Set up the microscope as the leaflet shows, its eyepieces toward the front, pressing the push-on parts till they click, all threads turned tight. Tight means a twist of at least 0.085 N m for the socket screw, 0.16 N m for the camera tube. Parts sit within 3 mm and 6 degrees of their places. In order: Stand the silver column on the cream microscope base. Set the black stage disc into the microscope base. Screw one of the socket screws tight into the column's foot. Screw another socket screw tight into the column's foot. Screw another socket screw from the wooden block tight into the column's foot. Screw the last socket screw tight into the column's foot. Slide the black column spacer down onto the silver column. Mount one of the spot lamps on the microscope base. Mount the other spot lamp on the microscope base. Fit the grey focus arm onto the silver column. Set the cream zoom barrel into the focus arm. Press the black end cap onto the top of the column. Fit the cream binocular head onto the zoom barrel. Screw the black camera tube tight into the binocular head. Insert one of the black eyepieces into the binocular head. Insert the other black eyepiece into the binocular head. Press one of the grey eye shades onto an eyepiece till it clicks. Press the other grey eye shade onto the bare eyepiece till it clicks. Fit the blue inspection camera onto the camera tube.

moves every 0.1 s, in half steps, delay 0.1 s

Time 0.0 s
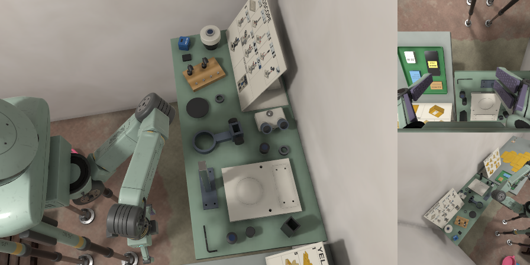C564 R439761291500600500488500599120e446730376

hold
R500494500
R500480500e500482500
R500464500e500464500
R500454500e500454500
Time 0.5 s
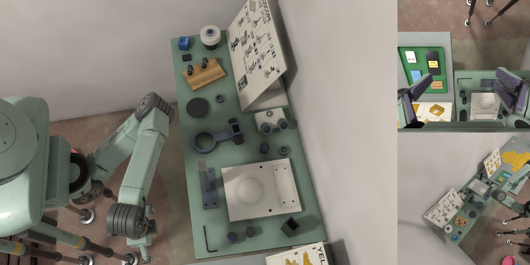C564 R439756291500600500488500599120e446726376

R500460500e500458500
R500470500e502468501
Re502484501
hold
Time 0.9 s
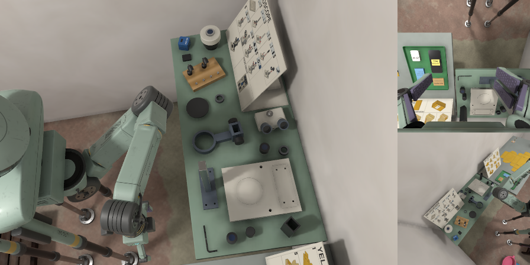C564 R439750291500600500489500599120e446719376

hold
hold
hold
R503490514498494504460
R507480529499486508460
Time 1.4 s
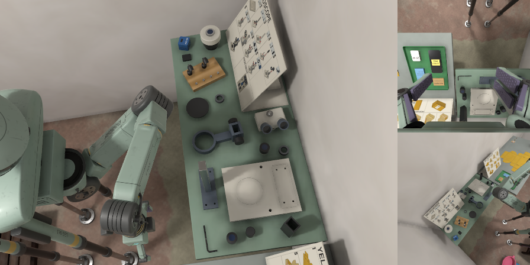C564 R439750292499600500487500599120e446720377

R512470549498478514460
R516466559496472518460
R522466569494470519460
R525470572494470519460
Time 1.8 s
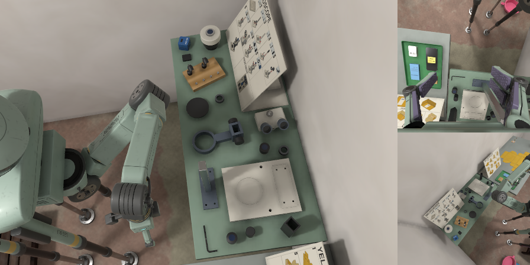C564 R442744302490599496471500596098e441723387

R527476573493468521460e464522558
R530482572491468520463
R532486573490468518500
R533492573490470518500e452516551
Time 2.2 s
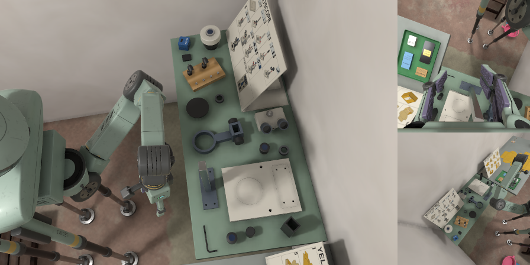C564 R448739317477596486451501587062e434729399

R534496572490470518500e438504552
R536500572488468517500e445510546
R537504571487470514500e454518541
R539510571487470514500e448514539
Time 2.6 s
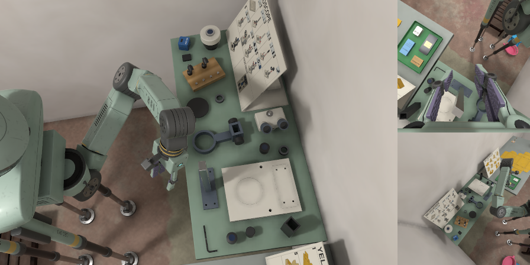C564 R455739332470591472432500574048e423731409

R538516569485468513500e450514535
R537522566485468513500e458524532
R540530563484468511500e454522530
R540538559483470510500e456518527
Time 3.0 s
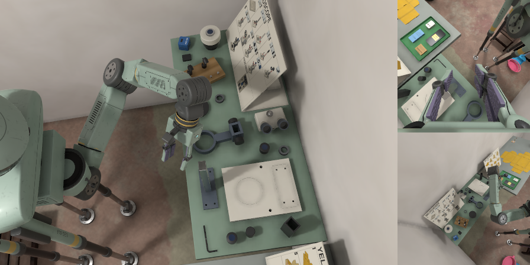C564 R463742346470584456418500557048e413735415

R537544555483468510500
R534552547483470508500
R533562540482468507500
R530568531481468505500
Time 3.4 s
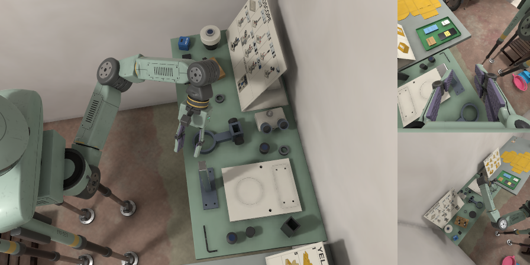C564 R471752357476576439407500537048e406745421

R525572522481468505500
R521576511481468505500e454566521
R515578500481470503500
R511582494480468502500
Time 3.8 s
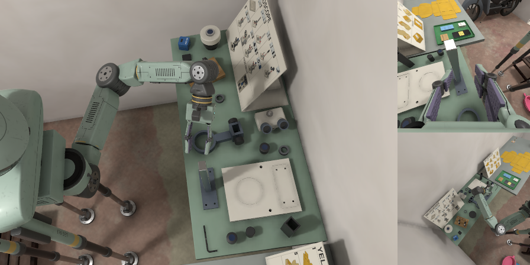C564 R476767361489565425401500515048e398759425

R507580488480468500500
R503574484480470500500
R501562483483474499500
R502542486487482499500e459540500
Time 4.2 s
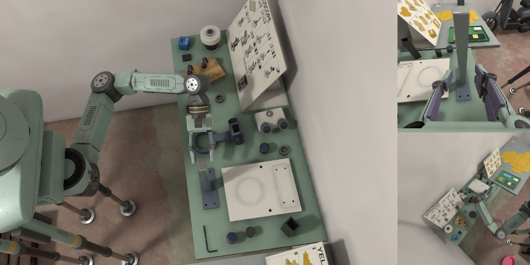C564 R477784358506553416400500493048e386775427

R500522491494490499500e478516499
R499508497
hold
hold
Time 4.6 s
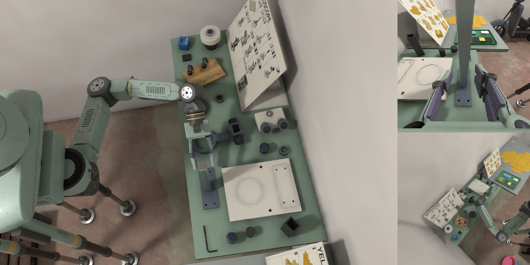C564 R477788357511550414401500487048e383778426

R502506490
R503514477
R503522462
R504526456500502500500
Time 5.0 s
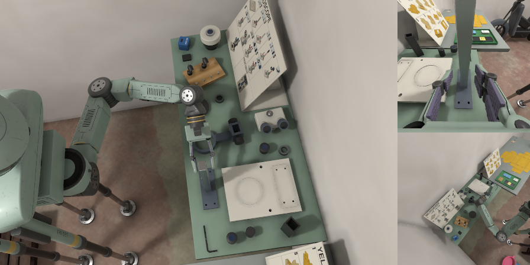C564 R477790352511550414401500487048e385779426

R506526457
R505524463
R503516473
R501508483
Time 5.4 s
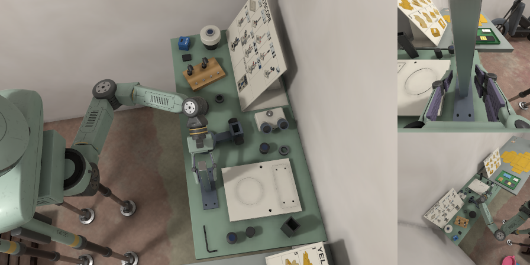C564 R478795344511550414401500488048e388781425

hold
hold
hold
R500500500500500500464
hold
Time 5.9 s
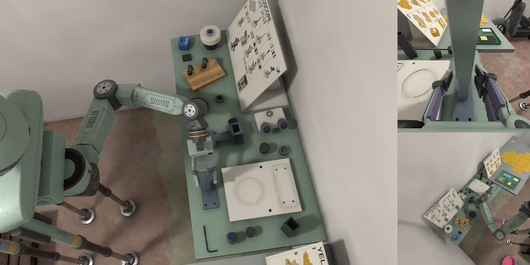C564 R478795344511550414401500488047e388781425

hold
hold
hold
hold
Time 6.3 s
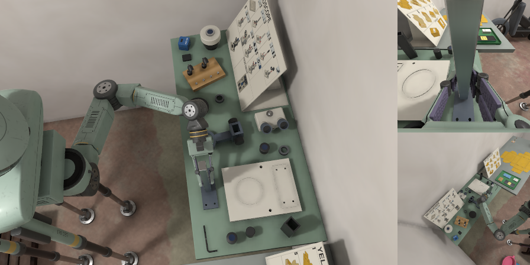C564 R478795344511550414401500488024e388781425

hold
hold
hold
hold
